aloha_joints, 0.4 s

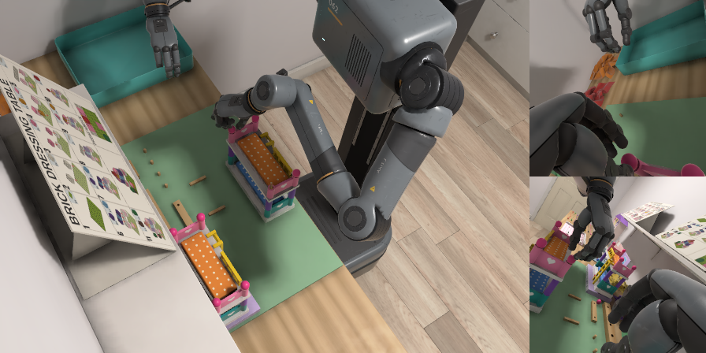R joints 67 103 -115 106 1 48 49, 427 -314 248, 10 32 -94, 27 90 34, 22, tips 17 28 123, 25 66 124, 6 66 124, -13 40 66. L joints 40 32 -77 129 16 -75 53, 358 -98 226, -1 0 -100, -69 72 1, 17, tips 16 -30 124, 25 -64 124, 6 -63 125, -13 -40 67. Torso joints 768. Base. Camera 763 646 1415, -29 -41 -86, -87 49 6
[0.693, 0.566, -1.352, 2.260, 0.280, -1.317, 0.933, 0.18, 0.016, -0.030, 0.124, 0.025, -0.064, 0.124, 0.006, -0.063, 0.125, -0.013, -0.040, 0.067, 1.177, 1.790, -2.012, 1.852, 0.024, 0.833, 0.859, 0.23, 0.017, 0.028, 0.123, 0.025, 0.066, 0.124, 0.006, 0.066, 0.124, -0.013, 0.040, 0.066, 0.768, 0.000, 0.000, 0.000]

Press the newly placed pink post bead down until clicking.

[0.693, 0.566, -1.352, 2.260, 0.279, -1.317, 0.933, 0.04, 0.017, -0.036, 0.124, 0.025, -0.058, 0.124, 0.006, -0.053, 0.124, -0.013, -0.040, 0.067, 1.178, 1.790, -2.011, 1.852, 0.024, 0.833, 0.859, 0.23, 0.017, 0.028, 0.123, 0.025, 0.066, 0.124, 0.006, 0.066, 0.124, -0.013, 0.040, 0.067, 0.768, 0.000, 0.000, 0.000]
